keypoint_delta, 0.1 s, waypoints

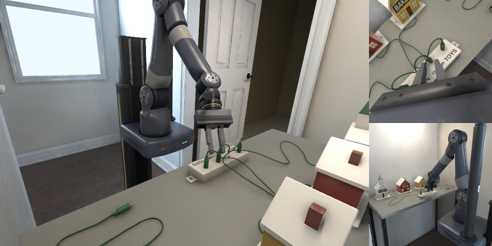R 103 250 495, 10 76 -65, -99 2 -12, 23. Base. Camera 309, 1 33 94, 100 -3 0

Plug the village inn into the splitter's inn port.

R483480505521493503523511513 B500500500
